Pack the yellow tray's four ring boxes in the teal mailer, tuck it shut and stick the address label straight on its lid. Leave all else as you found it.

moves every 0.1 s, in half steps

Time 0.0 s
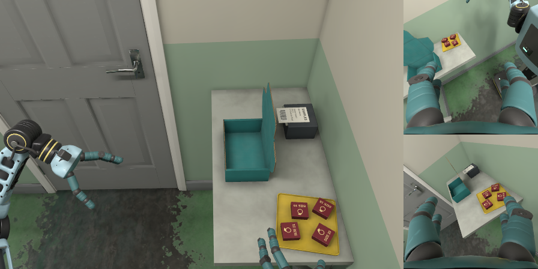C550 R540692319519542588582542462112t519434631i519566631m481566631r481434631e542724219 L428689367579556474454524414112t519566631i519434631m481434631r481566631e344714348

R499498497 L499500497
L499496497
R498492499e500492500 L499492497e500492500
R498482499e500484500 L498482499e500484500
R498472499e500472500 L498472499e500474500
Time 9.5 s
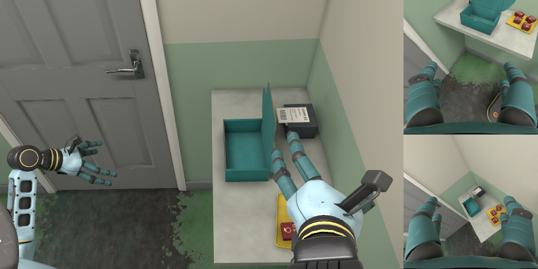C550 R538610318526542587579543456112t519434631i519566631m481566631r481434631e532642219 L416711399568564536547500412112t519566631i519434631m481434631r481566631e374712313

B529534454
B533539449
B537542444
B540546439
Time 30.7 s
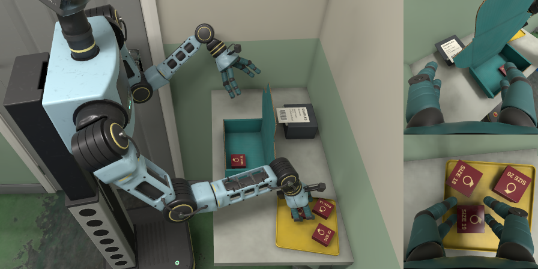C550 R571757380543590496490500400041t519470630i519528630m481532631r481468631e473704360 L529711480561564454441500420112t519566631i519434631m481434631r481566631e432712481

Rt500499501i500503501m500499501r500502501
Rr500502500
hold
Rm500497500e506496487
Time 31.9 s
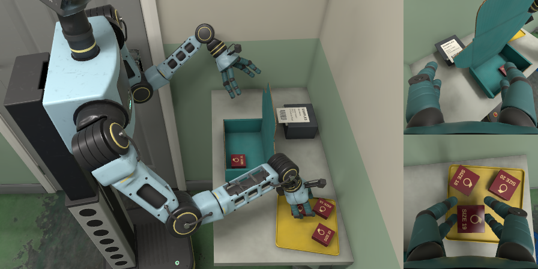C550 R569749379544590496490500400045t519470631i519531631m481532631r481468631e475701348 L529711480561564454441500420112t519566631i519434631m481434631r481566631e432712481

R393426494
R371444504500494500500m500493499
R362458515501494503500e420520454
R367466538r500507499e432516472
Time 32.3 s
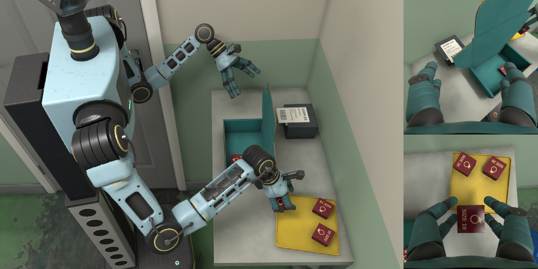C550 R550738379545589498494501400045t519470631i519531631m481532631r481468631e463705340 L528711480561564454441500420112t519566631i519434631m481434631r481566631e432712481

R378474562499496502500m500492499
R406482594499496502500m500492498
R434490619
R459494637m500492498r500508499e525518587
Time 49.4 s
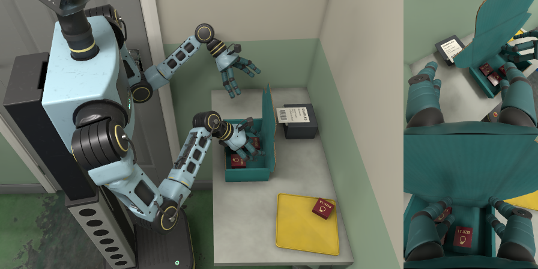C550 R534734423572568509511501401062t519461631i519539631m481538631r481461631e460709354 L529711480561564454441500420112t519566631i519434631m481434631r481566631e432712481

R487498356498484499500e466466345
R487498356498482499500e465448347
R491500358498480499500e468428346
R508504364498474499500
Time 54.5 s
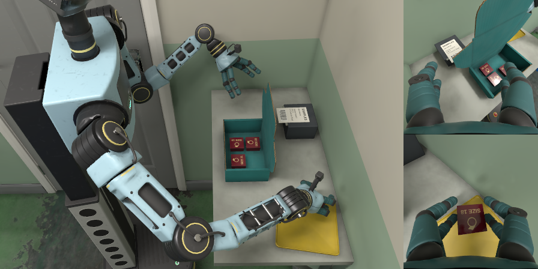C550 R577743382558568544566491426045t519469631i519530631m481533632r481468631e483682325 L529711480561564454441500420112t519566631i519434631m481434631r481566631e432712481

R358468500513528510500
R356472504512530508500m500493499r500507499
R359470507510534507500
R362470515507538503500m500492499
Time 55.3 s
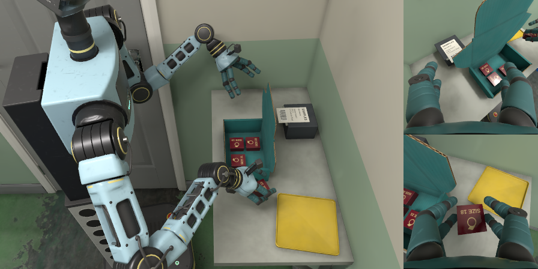C550 R535735390569569521530499405045t519469631i519531631m481532631r481468631e458688312 L528711480561564454441500420112t519566631i519434631m481434631r481566631e432712481

R470488622493540497500e517612645
R492494636490534498500e534600670
R504496644487528499500r500510499e542576683
R508500646487526499500m500491498r500510498e543548683
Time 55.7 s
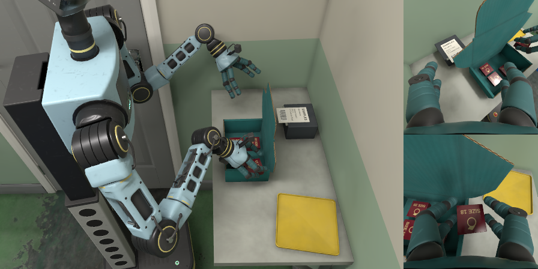C550 R534734411573569503511493401045t519469631i519531631m481532631r481468631e461705337 L529711480561564454441500419112t519566631i519434631m481434631r481566631e432712481

R511504643489524500500m500490498e540524682
R510514620492520499500r500511498e531506652
R510528581495514498500
R507532543
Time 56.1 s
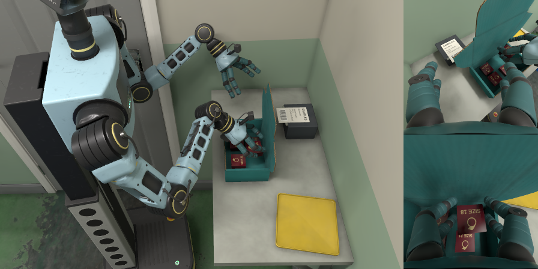C550 R536737430573568491499488401045t519469631i519531631m481532631r481468631e467707363 L529711481561564454441500419112t519566631i519434631m481434631r481566631e432712481

Rm500489498
Rr500512498
hold
hold
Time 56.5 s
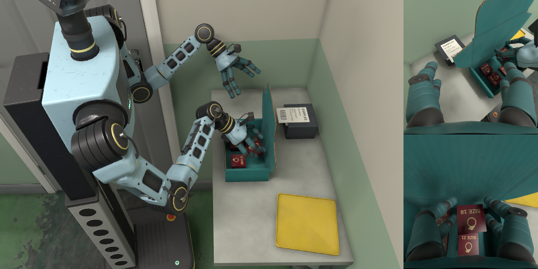C550 R537739431573568491499488401045t519469631i519531631m481532631r481468631e467707365 L529711480561564454441500420112t519566631i519434631m481434631r481566631e432712481

Rr500513498
R498500499m500488499
hold
R499500497m500487498r500513497
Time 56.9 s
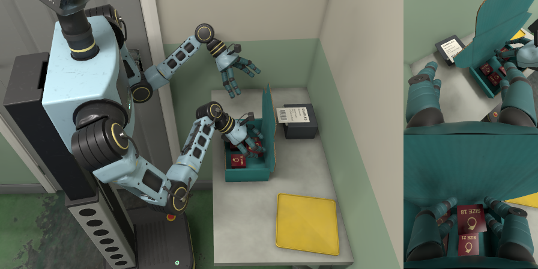C550 R537739431573568491499488401045t519469631i519531631m481532632r481468631e467707365 L529711481561564454441500420112t519566631i519434631m481434631r481566631e432712481

R500500496r500513497
hold
Rr500513497
Rm500486497r500514497
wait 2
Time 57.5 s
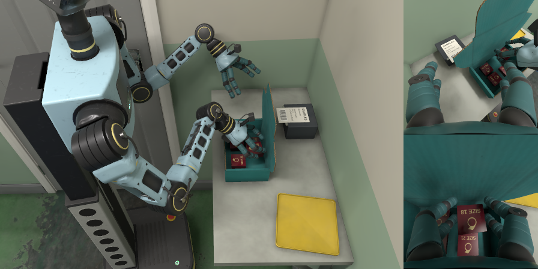C550 R537739431573568491499488401045t519469631i519531631m481532631r481469631e467707365 L529711481561564454441500420112t519566631i519434631m481434631r481566631e432712481

R499520497m500485497
R501542498
R503568497
R504582500r500515497
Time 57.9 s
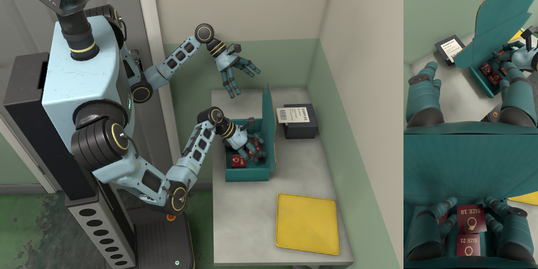C550 R538747430573568491499488401045t519469631i519531631m481532631r481469631e466708366 L529711480561564454441500420112t519566631i519434631m481434631r481566631e432712481

R503576499e481506518
R500560500t500494500i500506500m500491498r500509498e481506518
R498536499t500490500i500510500m500496498r500503499
R496518498i500510500m500498499r500501500
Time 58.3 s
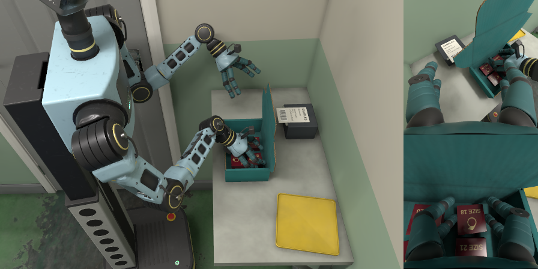C550 R538756430573568491499488401057t519463631i519536631m481532631r481468631e463709368 L529711481561564454441500420112t519566631i519434631m481434631r481566631e432712481

Rm500499499r500500499
R498502499m500501500r500499500
Rt500499500m500502500r500498500
Rm500504500r500497500
Rm500504500r500495500
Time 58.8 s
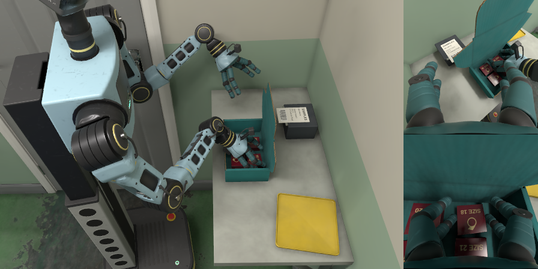C550 R538757430573568491499488401065t519459631i519541631m481535631r481466631e463709368 L529711480561564454441500420112t519566631i519434631m481434631r481566631e432712481

Rm500506500r500494500
Rr500493500
Rr500493500
Rr500493501
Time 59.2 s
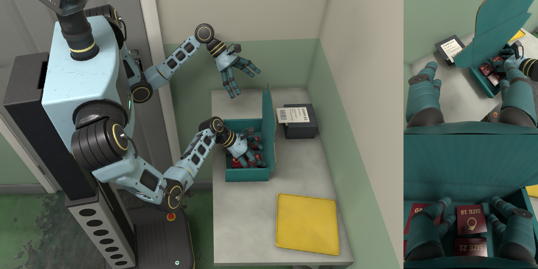C550 R538757430573568491499489401066t519459631i519541631m481540631r481462631e463709368 L529711480561564454441500420112t519566631i519434631m481434631r481566631e432712481

Rr500493501
R498488499 L502498501500504500500t500488500i500512500m500512500r500488500
R501470498 L507496503502510501500
R502438501499500502500r500498500 L516494509505520504500t500489500i500511500m500511500r500489500
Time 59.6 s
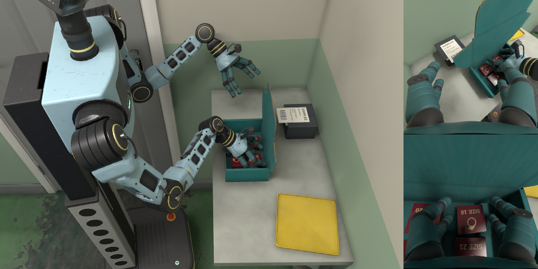C550 R538755430573568492499489401066t519459631i519541631m481540631r481456632e463709368 L529711481560564453439500421099t519557632i519442632m481442632r481558632e433712481

R499404506r500502500 L523492512507530505500t500490499i500510499m500510499r500490499
R490382517503496508500e517492505 L529490508507534505500t500489500i500511500m500511500r500489500
R478374534507492514500e522490519 L533488504507534505500t500489500i500511500m500511500r500489500
R467376551508486521500e524486535 L533488495505530504500t500488500i500512500m500512500r500488500
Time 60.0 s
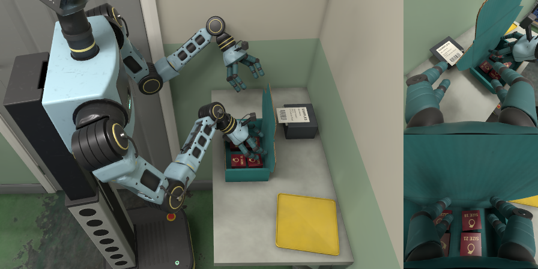C550 R537739433571571494501490401066t519459631i519541631m481540631r481458632e464708368 L533710482549568446426500433075t519545631i519453631m481453631r481547631e442708489

R462376562509484524500e525482553 L533488490505528502500t500488500i500511500m500511500r500489500
R465376565509482524500e529476563 L533490489504528500500t500488500i500511500m500511500r500489500
R472374564510482522500e533468569 L532492488507530494500t500488500i500512500m500512500r500488500
R484374561508482517500t500505500i500495500m500495501r500504500e538460572 L532494488507532490500t500488500i500512500m500512500r500488500
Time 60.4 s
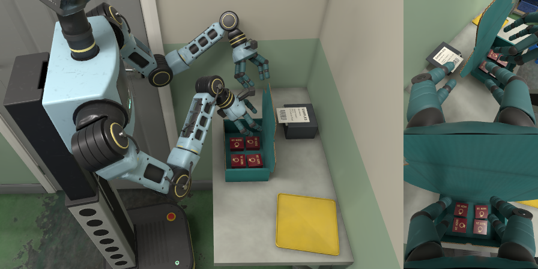C550 R532719444561579504512496401066t519459631i519541631m481540631r481458632e469705377 L539709480539570440416501446049t519531631i519466631m481466631r481534631e451703493

R496372557507480510500e542452569 L528494491507536484500t500495500i500512500m500512500r500488500
R510376552505480502500m500495501e545446561 L527496492508538477500t500495500i500505500m500505500r500494500
R521380546504480495500t500505500i500495500m500495500r500504500e546444553 L522498494510538474500t500497500i500506500m500506500r500494500
R525398537503482493500t500505500i500495500m500495500r500504500e543448541 L518500495510534474500t500496499i500505499m500505499r500495499
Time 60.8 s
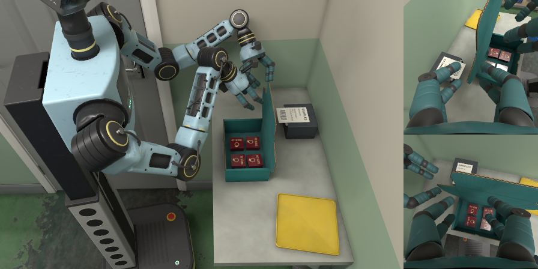C550 R532698453557581514523500403056t519464631i519536631m481535632r481462632e476697388 L544708479533569435407513466032t519523631i519475631m481475631r481524631e457699496

R524420526503486493500t500505500i500495500m500495500r500504500e539456526 L512500497507526479500t500489497i500516495m500516495r500484495
R517446516502490495500t500505500i500495500m500495500r500505500e530468511 L508498497505518485500t500496499i500506498m500506498r500494498
R508470506t500505500i500495500m500494500r500505500e521480503 Lt500501501i500499501m500499501r500502501
Rt500505500i500495500m500494500r500505500 Li500494502m500494502
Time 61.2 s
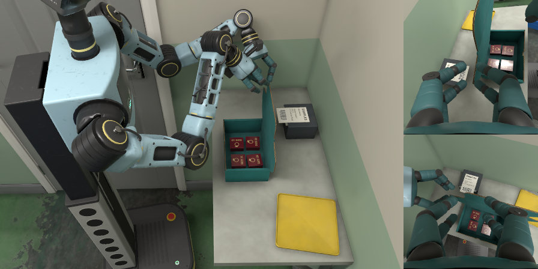C550 R536688457558579518530500404044t519471631i519531631m481530632r481467632e481690391 L546709479532568434405523478017t519517630i519484629m481484629r481516629e459697497

Rt500505500i500495500m500494500r500505500 Lt500504501
Rt500506500i500495500m500494500r500506500
Rt500506500i500494500m500494500r500506500 Lr500501500
Rt500506500i500494500m500494500r500506500
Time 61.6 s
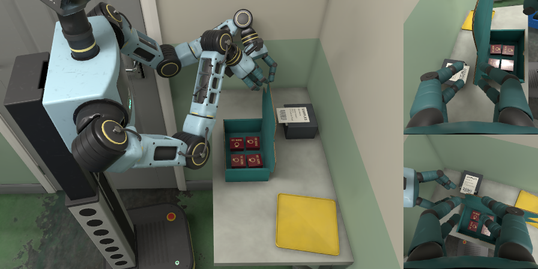C550 R536687458558579518530500405032t519477631i519525631m481523632r481473632e481690391 L546708479532568434405524478025t519521631i519480631m481480631r481521631e459697497

Rt500506500i500494500m500494500r500507500
Rt500506500i500494500m500494500r500506500 L498498495
R498498495t500506500i500494500m500494500r500506500 L499498493
Rt500506500i500494500m500494500r500507500
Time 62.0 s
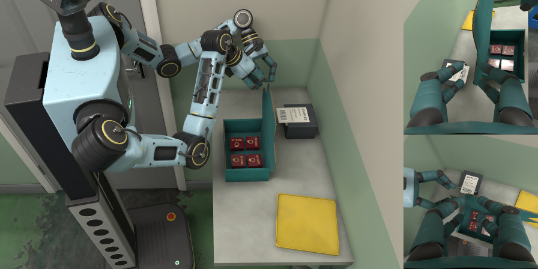C550 R536687457558579518530500405018t519484631i519518631m481516632r481479632e481690391 L546708479532568434405524478026t519521631i519479631m481479631r481521631e459697497

Rt500506500i500494500m500494500r500507500 L498498495
Rt500506500i500494500m500494500r500507500
Rt500506500i500494500m500494500r500507500
Rt500506500i500494500m500494500r500507500
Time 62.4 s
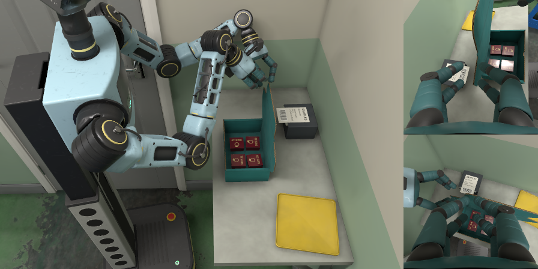C550 R536687457558579518530500405004t519491631i519512631m481510632r481487632e481690391 L546708479532568434405524478026t519521631i519479631m481479631r481521631e459697497

R499500497i500494500m500494500r500507500 L497500497
R509498500i500494500r500507500 L498514495
R520496500500498500500t500505498i500494497m500493497r500507497 L497530492
R531492503500496500500i500492496m500492496r500508496e521480496 L497548488
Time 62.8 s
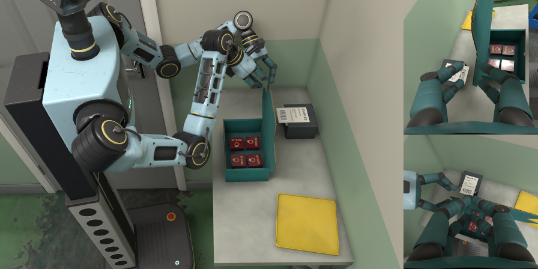C550 R537687457558579519530500405000t519495632i519508632m481506632r481493632e482690391 L546710478532568434405524478026t519521631i519479631m481479631r481521631e458698496

R538492504500494500500t500503499i500496498m500495498r500504498e531474490 L498558486t500495500i500504500m500504500r500495500
R542492503t500504499i500494498m500494498r500506498e533472490 L498558486
R545494502501496498500t500504498m500494497r500506497e527474494 L497554488t500495500i500504500m500504500r500495500
R548496501t500503498i500495498m500495498r500505498 L495536491t500495500i500504500m500504500r500495500
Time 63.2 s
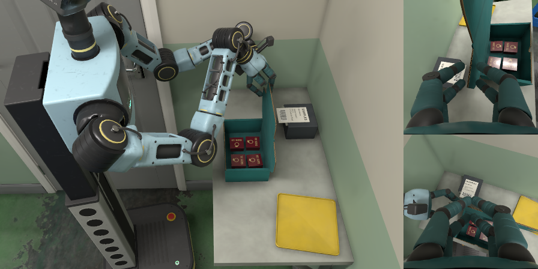C550 R544686459558579520532500405000t519495632i519508632m481505632r481493632e487685390 L546720476532568433405523479018t519517631i519483631m481483631r481517631e456700495

R551500499i500496498m500496498r500504498 L496518494t500495500i500504500m500504500r500495500
R552506497i500495498m500495498r500505498 L497506497t500495500i500504500m500504500r500495500
R548514495i500494497m500495497r500506497 Lt500495500i500504500m500504500r500495500
R537524497 Lt500495500i500504500m500504500r500495500
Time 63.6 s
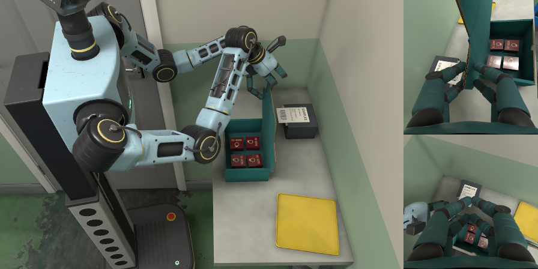C550 R553687459558579520533500406000t519495631i519508631m481505632r481493632e489682390 L546723476532568434405524478008t519511631i519487631m481487631r481512631e455700495

R524534495r500505497 Lt500495500i500504500m500504500r500495500
R512538497i500495498 Lt500495500i500504500m500504500r500495500
R506536496 Lt500499500i500504500m500504500r500495500
R503526497r500505498 Lt500497498i500504498m500504498r500496498
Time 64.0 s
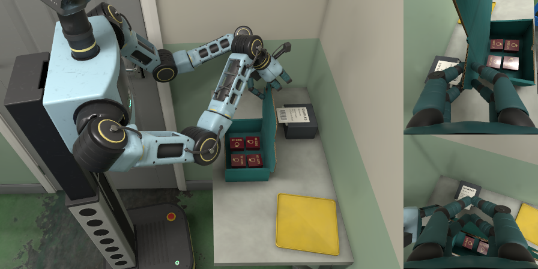C550 R557693459558579520533500406000t519495631i519507631m481505631r481493631e488684389 L546723476532568434405524478002t519507632i519489631m481490631r481508632e455700495

Lt500491495i500513494m500513494r500487493
Ri500496498m500496498 Lt500485492i500522488m500521488r500478487
Rr500505498 Lt500484491i500524486m500524486r500476485
Rt500502499 Lt500485492
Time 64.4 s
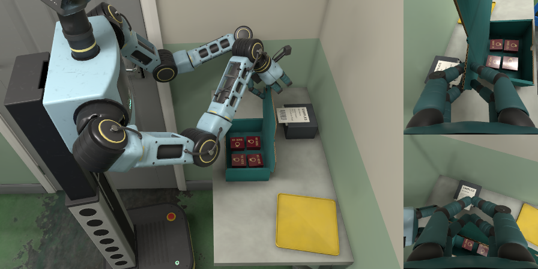C550 R557695459558579520533500406000t519495631i519508631m481505631r481492631e488684389 L546723476532568434405523478000t519505630i519491630m481492630r481506630e455700495

hold
Rr500504498 Lr500478487
R495498498
R484496497 L496498498
R466496498 L495498498
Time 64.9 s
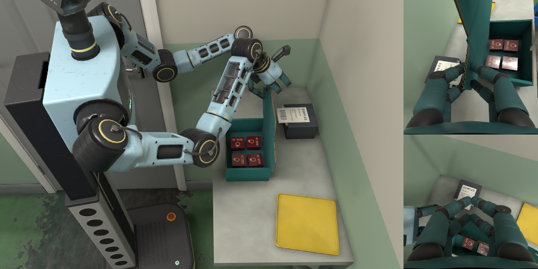C550 R556695459558579520533500406000t519495631i519508631m481505631r481492631e488685389 L546723476532568434405523479000t519505630i519491630m481492630r481506630e455700495

R451496498 L490498498
R439496499 L490496498
R433502499i500496498e484522493 L489496500
R433508499 L489498500
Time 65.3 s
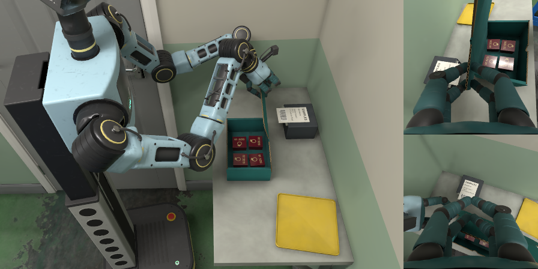C550 R547694459559578521533500406000t519495631i519508631m481505631r481492631e485688388 L544722476532567433405524479000t518506630i519493629m481492630r481505630e454701495

R435518498 Li500521488
R439528499m500497498 L492500499i500519489
R444536499r500504498 L494498499
R451544498 L494498499i500517491r500480488
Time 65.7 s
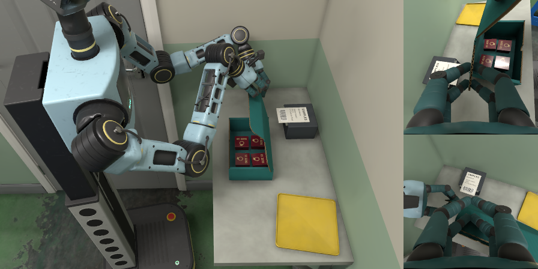C550 R537699459559578520533500405000t519495631i519508631m481506630r481493631e481693386 L543723476532567433405524479000t518508631i519495629m481491630r481505630e453702495

R464552497
R475558498
R484558497
R486554496r500502499e488516482
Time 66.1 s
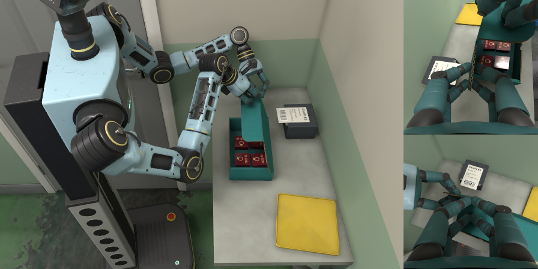C550 R533707459558578521533500406000t519495631i519508631m481505630r481493630e477697384 L543723476532567433405524479000t518509631i519495629m481491630r481505630e452702495

R473542497t500502499i500497498
R459528495t500501499
R448516475500492500500t500497499i500501499m500502500r500499499
R449506447501482498500t500489500i500509500m500512501r500491500
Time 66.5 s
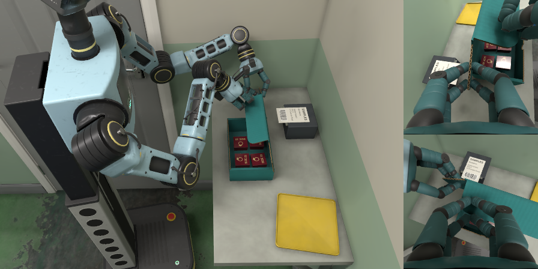C550 R527712457558579522535500406000t519493630i519508630m481505630r481491630e474701381 L543723476532567433405524479000t518506630i519493630m481492630r481505630e453702495

R457498409503470499500t500483501i500515501m500518502r500485501 Lt500483491i500519489r500479487
R464492379503462497500t500484501i500515501m500517501r500486501e481528356
R474490357504458495500i500513501m500510500e477514330
R480490349503456493500t500497500i500509501m500504500r500496500e468496315
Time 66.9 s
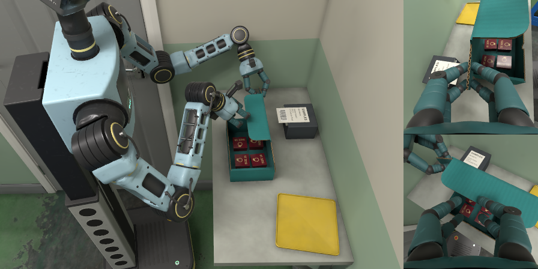C550 R521711439554577535554501416029t519476631i519522630m481522631r481477631e470706360 L543723476532568434405524479000t518506630i519493630m481492630r481505630e453702495

R489490346504456491500t500501500r500499500e456476308
R497492348506456492500r500501500e446450306
R505492351506456492500i500502501m500499500
R512492359504456491500t500501500i500500501
